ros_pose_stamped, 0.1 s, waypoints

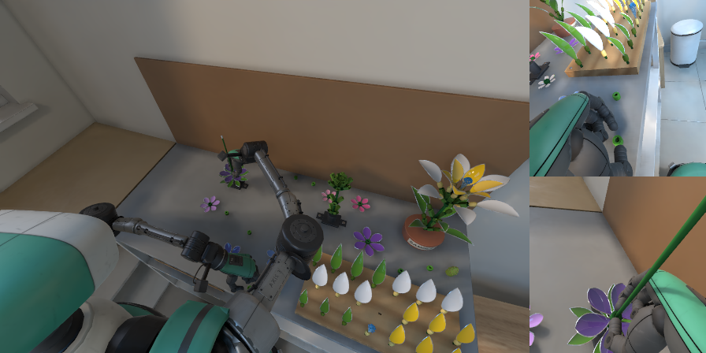R 661 -44 67, -18 25 -95, 80 60 1, 3, tips 18 33 107, 19 58 108, 6 45 63, -10 43 56, -22 42 51. L 267 -195 14, -30 -10 -95, -34 94 1, 11, tips 17 -28 106, 18 -65 108, 6 -44 74, -10 -40 66, -22 -39 60. Base. Camera 101 -352 761, 61 20 -76, 19 -98 -10
right_pose: {position: {x: 0.6614, y: -0.0437, z: 0.0671}, orientation: {x: -0.442, y: -0.883, z: -0.074, w: 0.139}}
right_gripper: {position: 0.0035}
right_thumb: {thumb_x: 0.0183, thumb_y: 0.0327, thumb_z: 0.1069}
right_index: {index_x: 0.0189, index_y: 0.0578, index_z: 0.1084}
right_middle: {middle_x: 0.0062, middle_y: 0.0446, middle_z: 0.0629}
right_ring: {ring_x: -0.0102, ring_y: 0.0430, ring_z: 0.0559}
right_little: {little_x: -0.0216, little_y: 0.0415, little_z: 0.0509}
left_pose: {position: {x: 0.2669, y: -0.1953, z: 0.0140}, orientation: {x: 0.169, y: -0.972, z: 0.026, w: 0.161}}
left_gripper: {position: 0.0113}
left_thumb: {thumb_x: 0.0172, thumb_y: -0.0283, thumb_z: 0.1063}
left_index: {index_x: 0.0178, index_y: -0.0653, index_z: 0.1080}
left_middle: {middle_x: 0.0063, middle_y: -0.0438, middle_z: 0.0740}
left_ring: {ring_x: -0.0098, ring_y: -0.0399, ring_z: 0.0660}
left_little: {little_x: -0.0216, little_y: -0.0387, little_z: 0.0600}
base: {forward: 0.0000, left: 0.0000, turn_left: 0.000}

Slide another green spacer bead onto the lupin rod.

right_pose: {position: {x: 0.6612, y: -0.0439, z: 0.0653}, orientation: {x: -0.440, y: -0.884, z: -0.072, w: 0.139}}
right_gripper: {position: 0.0003}
right_thumb: {thumb_x: 0.0182, thumb_y: 0.0402, thumb_z: 0.1033}
right_index: {index_x: 0.0203, index_y: 0.0489, index_z: 0.1039}
right_middle: {middle_x: 0.0062, middle_y: 0.0446, middle_z: 0.0628}
right_ring: {ring_x: -0.0099, ring_y: 0.0427, ring_z: 0.0571}
right_little: {little_x: -0.0212, little_y: 0.0416, little_z: 0.0510}
left_pose: {position: {x: 0.2711, y: -0.1998, z: -0.0006}, orientation: {x: 0.171, y: -0.972, z: 0.024, w: 0.159}}
left_gripper: {position: 0.0118}
left_thumb: {thumb_x: 0.0177, thumb_y: -0.0281, thumb_z: 0.1063}
left_index: {index_x: 0.0178, index_y: -0.0653, index_z: 0.1079}
left_middle: {middle_x: 0.0063, middle_y: -0.0439, middle_z: 0.0737}
left_ring: {ring_x: -0.0099, ring_y: -0.0399, ring_z: 0.0658}
left_little: {little_x: -0.0214, little_y: -0.0387, little_z: 0.0600}
base: {forward: -0.0001, left: 0.0005, turn_left: 0.000}
